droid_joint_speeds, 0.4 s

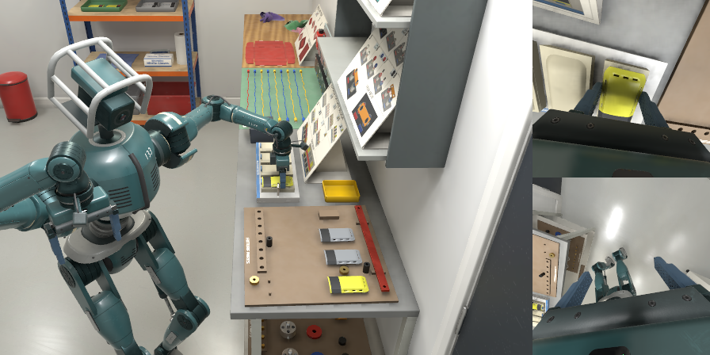R joints 150 58 -111 100 -53 115 -118, 349 -305 402, 0 1 -100, -30 -95 -1, 110. L joints 107 113 -110 109 -98 86 35, 260 557 61, 3 1 -100, 61 -79 1, 65. Torso joints 394. Base. Camera 1092 -704 1094, -48 67 -56, 81 59 1

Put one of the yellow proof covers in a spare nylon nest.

[0.00, 0.00, 0.00, 0.00, 0.00, 0.00, 0.00, 0.00, -0.01, -0.01, -0.01, -0.01, 0.00, -0.02, 0.00, 0.28, 0.000, 0.000, 0.000, 0.000]
